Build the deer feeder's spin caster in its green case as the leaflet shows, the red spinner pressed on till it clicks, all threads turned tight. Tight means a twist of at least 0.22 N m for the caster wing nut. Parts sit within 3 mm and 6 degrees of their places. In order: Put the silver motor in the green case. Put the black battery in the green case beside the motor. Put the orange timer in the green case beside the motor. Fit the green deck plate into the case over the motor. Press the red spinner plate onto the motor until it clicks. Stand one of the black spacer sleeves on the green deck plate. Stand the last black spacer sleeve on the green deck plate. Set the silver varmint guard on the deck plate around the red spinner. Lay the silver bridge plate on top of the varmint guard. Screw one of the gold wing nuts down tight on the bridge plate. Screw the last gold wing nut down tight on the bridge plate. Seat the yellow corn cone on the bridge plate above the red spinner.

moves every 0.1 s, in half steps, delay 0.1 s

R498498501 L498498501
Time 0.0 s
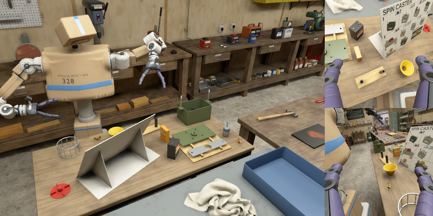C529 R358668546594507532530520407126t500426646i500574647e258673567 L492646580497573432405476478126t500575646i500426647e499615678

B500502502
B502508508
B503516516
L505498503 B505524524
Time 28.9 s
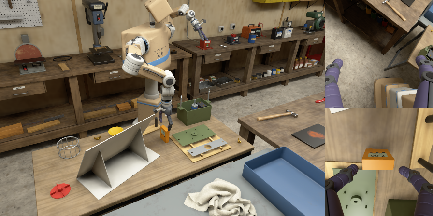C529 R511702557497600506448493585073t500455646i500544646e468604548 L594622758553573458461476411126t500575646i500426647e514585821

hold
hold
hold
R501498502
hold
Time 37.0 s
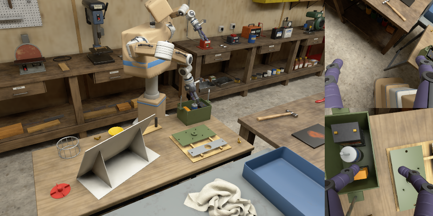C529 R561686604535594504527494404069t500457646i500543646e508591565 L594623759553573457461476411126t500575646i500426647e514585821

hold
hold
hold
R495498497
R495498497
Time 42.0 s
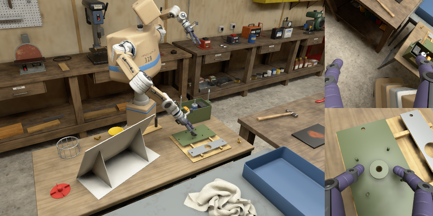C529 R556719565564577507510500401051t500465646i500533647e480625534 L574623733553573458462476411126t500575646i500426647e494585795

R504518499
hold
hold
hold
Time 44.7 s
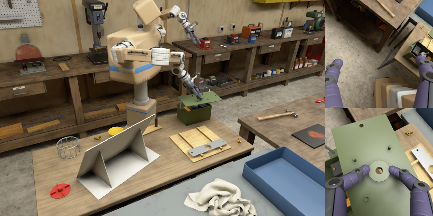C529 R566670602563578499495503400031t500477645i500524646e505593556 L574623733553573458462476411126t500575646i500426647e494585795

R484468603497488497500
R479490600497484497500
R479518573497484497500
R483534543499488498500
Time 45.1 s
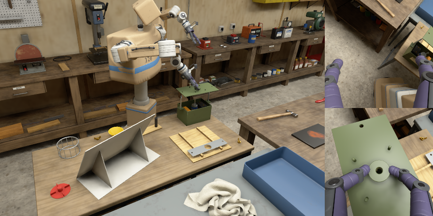C529 R563668621564577503504500400031t500477645i500524646e512591571 L574623733553573458462476411126t500575646i500426647e494585795

R490528516499492498500
R493508502
R496498499
hold
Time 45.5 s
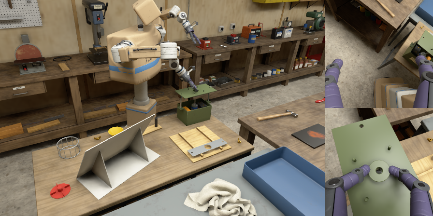C529 R562672624564576504507499400031t500477645i500524646e513594573 L574623733553573458462476411126t500575646i500426647e494585795

hold
R497504497501502502500
R497512497501502504500
R497514497
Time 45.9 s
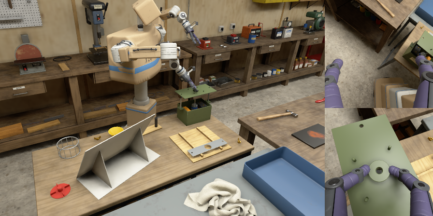C529 R562674624563577504507500400031t500477645i500524646e513595573 L574623733553573458462476411126t500575646i500426647e494585795

R498512500
R496506499
hold
hold
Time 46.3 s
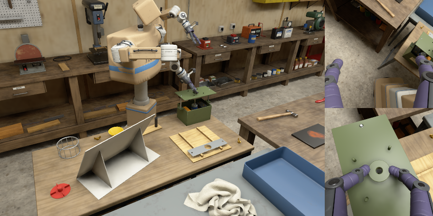C529 R562676624563578504507500400031t500477645i500524646e513596573 L574623733553573458462476411126t500575646i500426647e494585795

hold
hold
hold
R499516498
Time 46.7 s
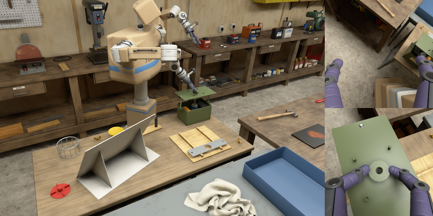C529 R562676624563578504507500400031t500477645i500524646e513596573 L574623733553573458462476411126t500575646i500426647e494585795

R499536498
R496552499
R497558497
R497564497
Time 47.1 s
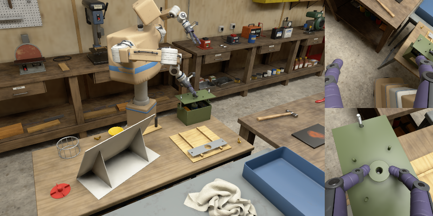C529 R563686623563578504507500400031t500477645i500524646e514604573 L574623733553573458462476411126t500575646i500426647e494585795

R496558499
R496546499
R497532497
R497516497
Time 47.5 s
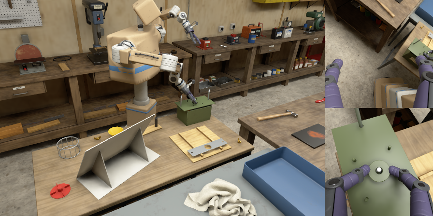C529 R563697623563578504507500400030t500477645i500524646e514612573 L574623733553573458462476411126t500575646i500426647e494585795

R496502499
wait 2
R496500499t500511497i500483495
Rt500499500i500499500
Rt500498500i500502500
R496496499t500496500i500504500
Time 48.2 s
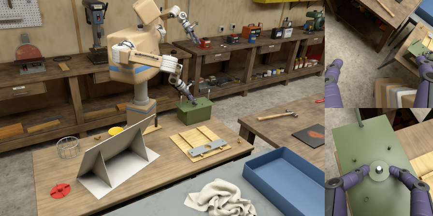C529 R562698623563578504507500400033t500475645i500525646e514612573 L574623733553573458462476411126t500575646i500426647e494585795

R490476498t500493500i500506500
R486454498t500493500i500506500
R488448499i500504500
R496458499
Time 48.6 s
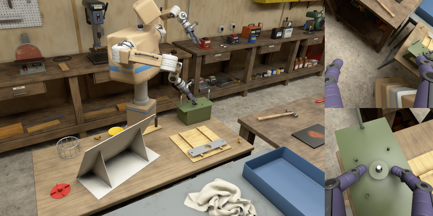C529 R561692623563578504507500400046t500468645i500531646e514608572 L574623733553573458462476411126t500575646i500426647e494585795

R499474498
hold
hold
hold
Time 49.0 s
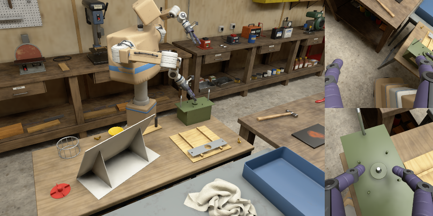C529 R561688623563578504507500400048t500467645i500532646e514606572 L574623733553573458462476411126t500575646i500426647e494585795

R498492500 L496492499
R498480500e501486502 L496478499e500480500
R496462499e500472500 L496462499e499460498
R496448499e499462498 L497446497e499448498
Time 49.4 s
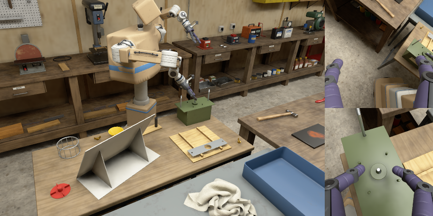C529 R561684623563578504507500400048t500467645i500532646e514603572 L574619733553573458462476411126t500575646i500426647e494582795

R496448499t500500501e499464498 L497446497e500450498
R496454499e500468500 L497454497e502456500
R498456500e500466500 L496456499e500456500
R498464500e500472500 L496464499e500460500
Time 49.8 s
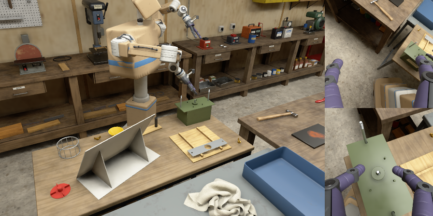C529 R561674623563578504507500400048t500467646i500532646e513596572 L574608733553573458462476411126t500575646i500426647e493572794

R496478499e498484500 L496476499e500470502
Re498498500
hold
hold
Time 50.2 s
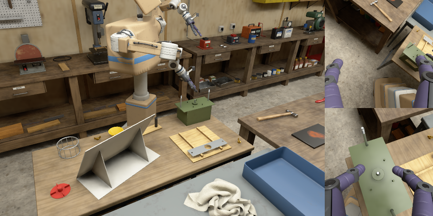C529 R561673623563578504507500400048t500467646i500532646e513594571 L574607733553573458462476411126t500575646i500426647e493568794

L496496499
hold
B496495500
B488486500
B478476500
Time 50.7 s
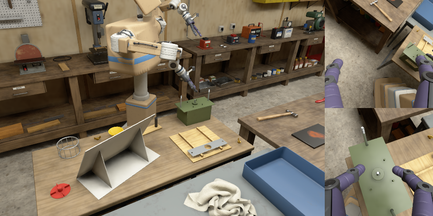C529 R559673622562578504507500400048t500467646i500532646e511594570 L573608732553573458462476411126t500575646i500426647e490568793

R489494493 B470467499
B467463499
B467464500
B472469500
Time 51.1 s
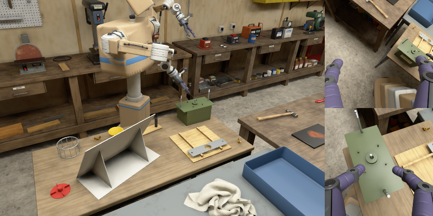C529 R543672614563577504506500400048t500467646i500532646e493594561 L556606724554573458461477411126t500575646i500426647e473568785

B480478500
B491489500
R505500503
hold
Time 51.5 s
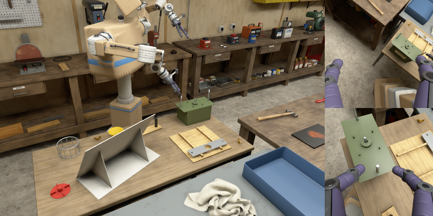C529 R534672610563578504506500400048t500467646i500532646e487594558 L547607720554573458462476411126t500575646i500426647e467568781

hold
hold
hold
hold
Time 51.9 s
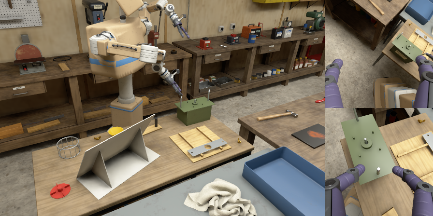C529 R535672610563578504507500400048t500467646i500532646e487594558 L548607720553573458462476411126t500575646i500426647e466568781

hold
hold
hold
hold
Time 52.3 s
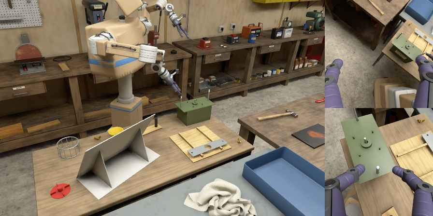C529 R535672610563578504506500400048t500467646i500532646e487594558 L548607720553573458462476411126t500575646i500426647e467568781

R493470494501500502500t500506500i500495500
R491444485502502507500
R481428460501504513500
R469428434502506517500t500506499i500492499
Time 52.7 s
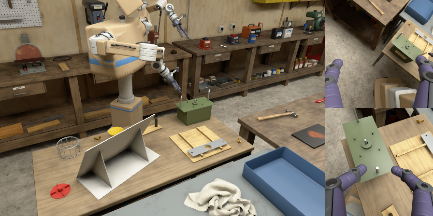C529 R534666608560580504506501400039t500472646i500528646e485587555 L548607720553573458462476411126t500575646i500426647e467568781

R456444412502508517500t500501500i500499500e458428429
R445466401502508515500t500499500e448442423
R436486397503510513500
R433498400503512511500
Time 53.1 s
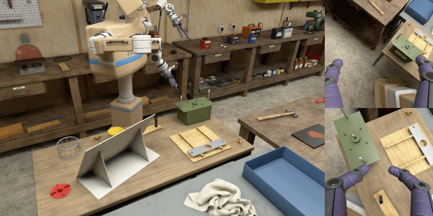C529 R525656591552585503501503400036t500474646i500526646e475576538 L548607720553573458462476411126t500575646i500426647e467568781

R432506402502514509500
R432510404500514508500
R427514405500514506500
R424516408500514506500
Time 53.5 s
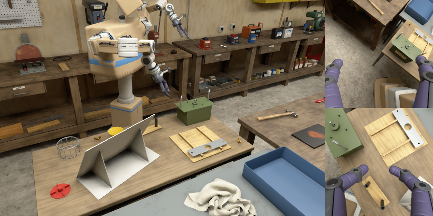C529 R511658571547588500491504401037t500473646i500526646e459578522 L548607720553573458462476411126t500575646i500426647e467568781

R424518410501516504500e399516441
R424520410501516502500
R423522412500516502500
R421522414500518502500
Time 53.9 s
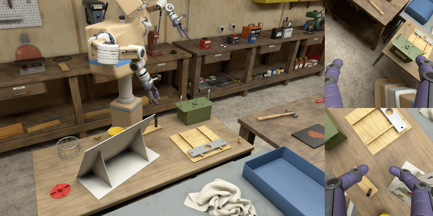C529 R496662553545589496480506402037t500473646i500526646e436583511 L548607720553573458462476411126t500575646i500426647e467568781

R417524413500518502500
R419524415500518500500
R416524417499520498500
R416524418499520498500
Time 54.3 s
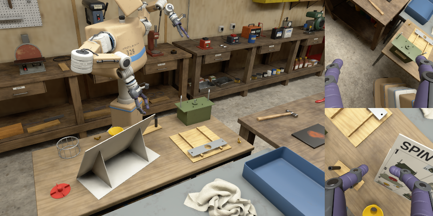C529 R480667535544589491468506405037t500473646i500526646e406590510 L548607720553573458462476411126t500575646i500426647e467568781

R415526420499520498500
R415528420499520498500
R415528422497522497500
R416526427497522497500e404512560
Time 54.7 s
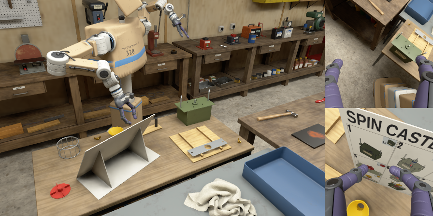C529 R463673519544589484455506411037t500473646i500526646e380593519 L548607719553573458462476411126t500575646i500426647e467568781

R414528426497522495500
R417528429497522495500
R421526436495522495500
R431522445495520495500e478466523
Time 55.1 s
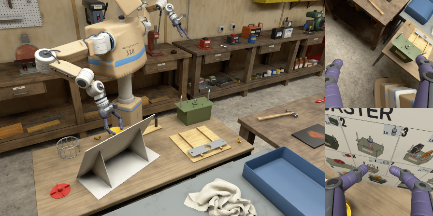C529 R445679503543587475442505419037t500473646i500526646e365594531 L548607720553573458462476411126t500575646i500426647e467568781

R437522449495518497500e508432492
R428528442495520497500e521434481
R421530436493524494500e513466491
R412534432491528494500e513484489
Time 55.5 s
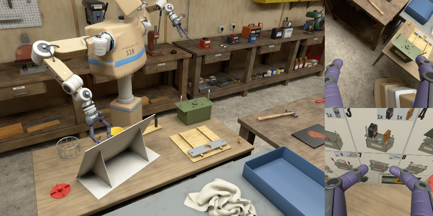C529 R431685492541585467431505428037t500473646i500526646e367583529 L548607720553573458462476411126t500575646i500426647e467568781

R412536434491528494500e524496479
R413538436489530493500e538506466
R413542436489532495500e550522457
R413544438487534495500e564538450
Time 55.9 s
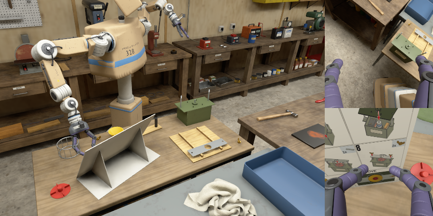C529 R412693478537581454418504443037t500473646i500526646e374584523 L547607720553573458462476411126t500575646i500426647e467568781

R416548441486534497500e579558448
R416554441485536496500
R427560448485536496500
R440566460482538497500e564608492
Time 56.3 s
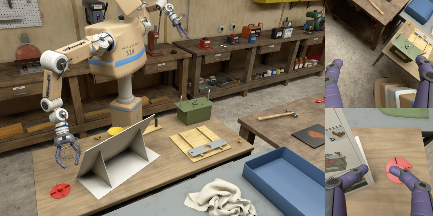C529 R395703465526575440407502463037t500473646i500526646e390599514 L547607719553573458462476411126t500575646i500426647e467568781

R450572471482538499500e532602512
R467564483484532500500e515582520
R479550495487524501500e510560519
R494526500494514500500
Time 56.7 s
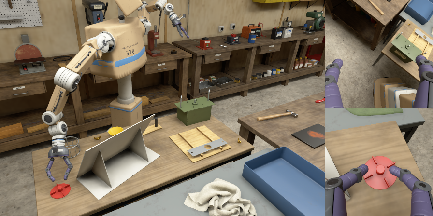C529 R385717459512568427401501485037t500473646i500526646e395617518 L547607719553573458462476411126t500575646i500426647e467568781

R498510501
hold
hold
hold
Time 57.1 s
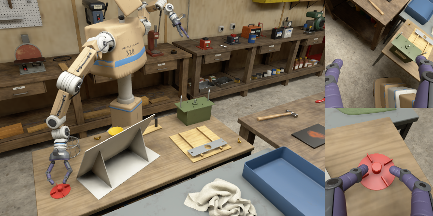C529 R385719459510567427401501488037t500473646i500526646e396618518 L548607719553573458462476411126t500575646i500426647e467568781

R500496500
R502496500
hold
hold
R505510495
